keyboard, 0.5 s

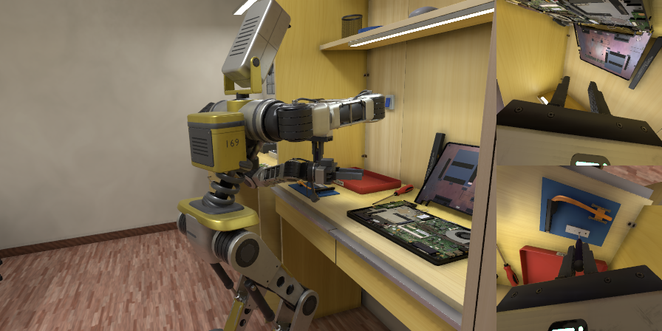R 270 274 1289, 0 100 0, -72 0 69, 13. L 323 259 952, 90 0 -43, 43 0 90, 36. Base. Camera 399, -1 22 98, 100 5 0

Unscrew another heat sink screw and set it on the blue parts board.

R> a3 f2 w2 x13
